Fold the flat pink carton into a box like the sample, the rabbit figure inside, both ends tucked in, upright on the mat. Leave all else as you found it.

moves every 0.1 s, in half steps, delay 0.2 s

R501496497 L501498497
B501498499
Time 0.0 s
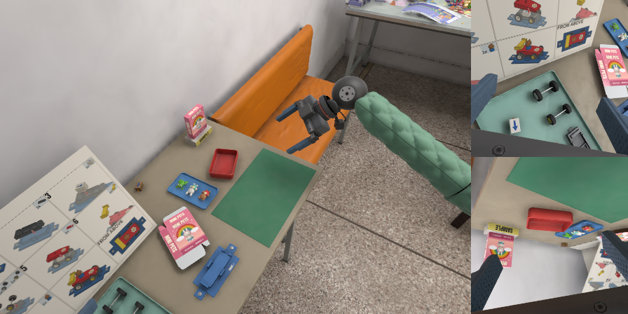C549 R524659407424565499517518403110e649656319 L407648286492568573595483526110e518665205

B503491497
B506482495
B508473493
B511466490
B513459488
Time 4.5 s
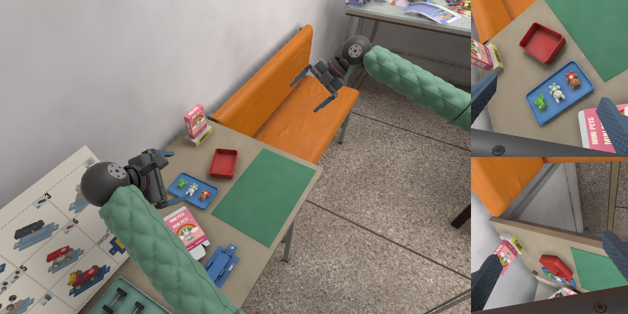C549 R546664455432573492566556451110e683651385 L450651367542569558519556419110e510658250

R457500472518470500500 L500500491519546526500
R459500471517470503494 L502500490521546525500
R459500471517470503500 L501502488521546525500e455474480
R459500471517470503495 L502502490521546525500e443466470
R459500471517470503500 L499500489521546525500
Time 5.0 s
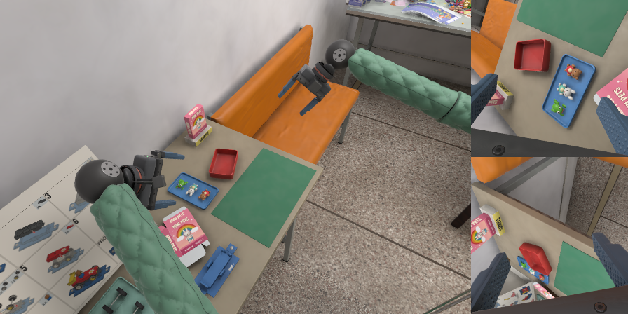C549 R534665448434574485575563481092e676649389 L451652365549570551470569434110e501654245

R457500472517470503494 L499502489524546526500
R460500473516470506500 L502502490523546524500
R459498471516470506495 L502502490521546525500
R459500471516468506500 L501500488521546525500
R458500469516468506494 L502502490523548524500
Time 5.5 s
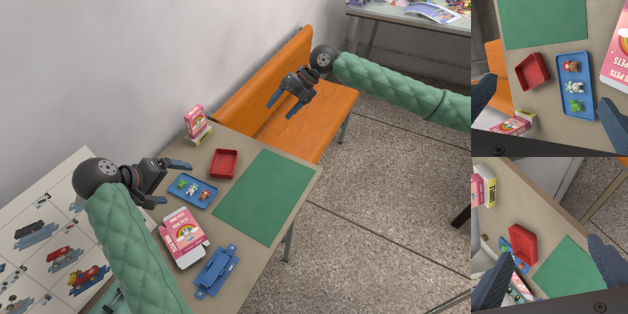C549 R523666441437574479574566512076e668647393 L450653362553573544432567470110e491648238

R458500469517468507500 L501502488523548524500
R460500473517468507495 L501502488521546525500
R459500471517468507500 L501502488521548525500
R461498470517468507494 L499502489520546523500
R460498468518466509500 L502502490520548523500
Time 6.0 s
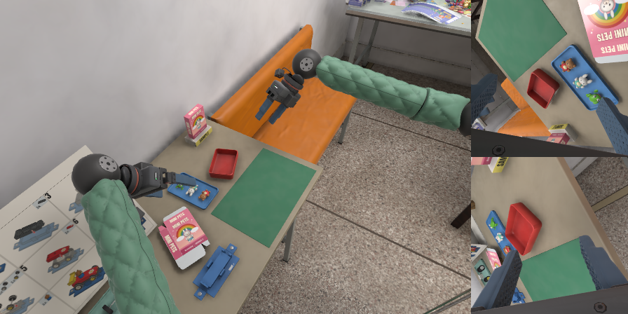C549 R511667433440575472561566544065e659645396 L450655360552577536415550517110e485643235

R461500470516468510495 L501502488520548523500
R459500471516468510500 L501502488519548522500
R459500466516466510494 L501504488519548522500
R460498468517466512500 L501504488518548523500
R460500468517464512495 L503504488518550523500
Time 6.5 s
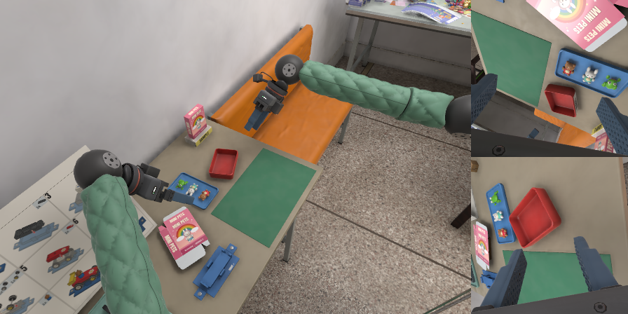C549 R499668424444575465538561569048e649642398 L450656357550582527425525561110e479638232

R458498469517464512500 L501504488517550521500
R460500468515464513494 L500504487515550522500e485484505
R459500466516464514500 L500504487515552522500
R459500466516464514495 L500506487512552521500
R459500466516464514500 L500506487511552519500
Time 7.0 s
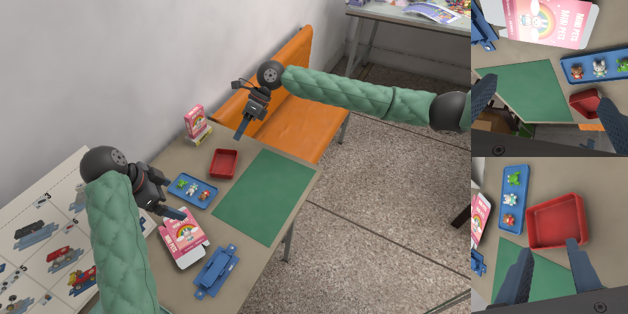C549 R486668415448574458501550586037e635639399 L449659353542589518464498593110e474633228

R457500466516462514500 L502506486511552519500
R459502466517462516500 L501506484510554520500
R458502465515462517500 L499506485507552519500
R457502463515460517500 L501508484504554518500
R457502463515460517500 L500510482502554517500
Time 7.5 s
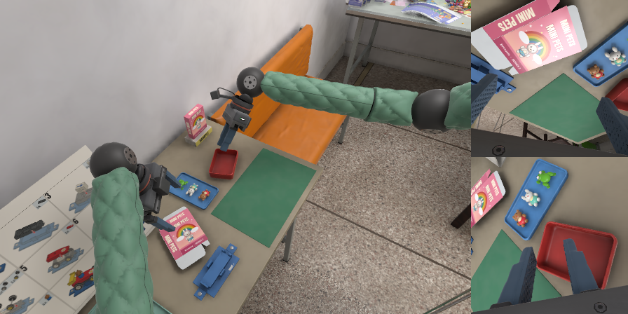C549 R475670407453574452468536587032e624636398 L449661350533594509509488599110e470628226

R456502464514460520500 L500510482501556515500
R457506463514460520500 L500512482500554513500
R457508463514460520500 L500514482497554512500
R459510462514460520500 L502518481495552512500
R463514465511464519500 L503520483493546508500e481478516
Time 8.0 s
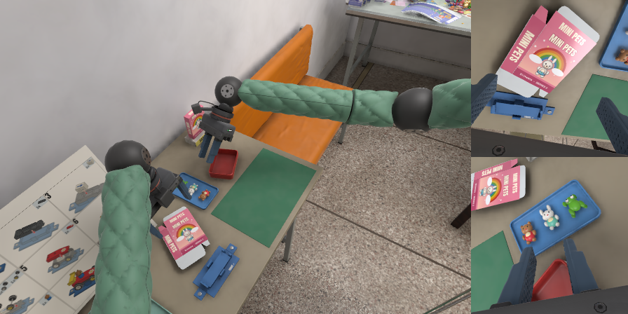C549 R463672397460573445432517572032e609631395 L448665345521598496558491581110e464621224

R471516472510470515500 L499522485492538506500e477470516
R483518484507482510500 L502520490495524504500e485480514
R491514491504490507500 L503516496499512503500
L504508498
R504498498 L504500498
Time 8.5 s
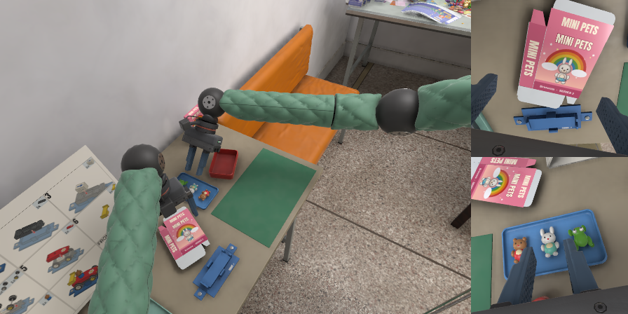C549 R454677389465573441414501552032e597628391 L448672342511598485582499557110e459614224

L504496498500500500500
hold
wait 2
R504494500 L503496501
R504492500 L504494500
L504494500
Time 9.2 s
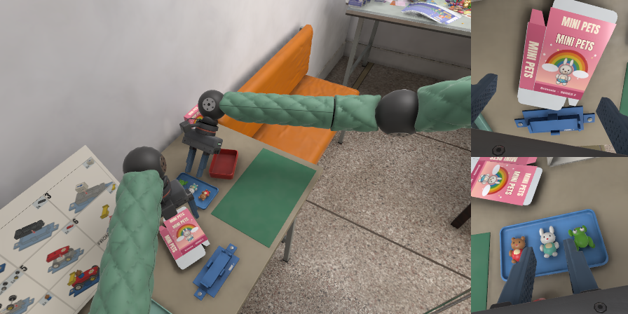C549 R454678389465573441414500551032e596628390 L448673341511598485583499556110e459615224

hold
hold
R503500501 L504508503498500501500
R504506500502500499500 L506524504
R503524492 L509546505
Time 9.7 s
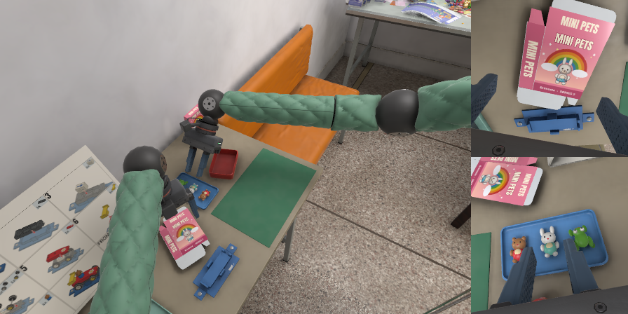C549 R454677389465573441414500551032e597628390 L448673342511598485583500556110e459615224

R498540483 L511560504
R498542483 L510556502
R499536489 L507542501
R502522495 L504522500
R504510498 L504510500
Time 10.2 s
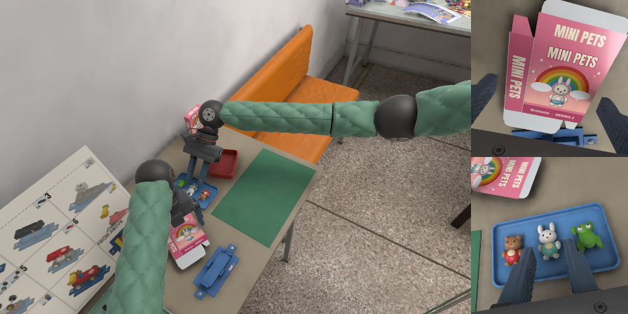C549 R453687387466574442414500551032e595630386 L450687343511598484583500556110e463619227

R504500500
hold
R502496499500500500497 L503496501500500500497
R502496499
hold
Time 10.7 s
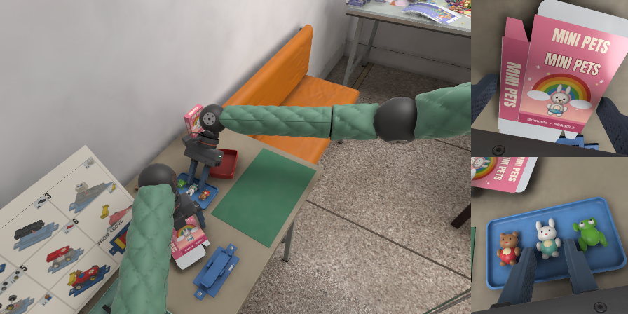C549 R454689386466574442414500551032e595630386 L450689343511598484583500556110e463620227

R504496500500500500497 L502496499501500502497
hold
R502496499501500502497 L502496499500500500497
R502496499
R502496499500500500497 L503496501500500500497
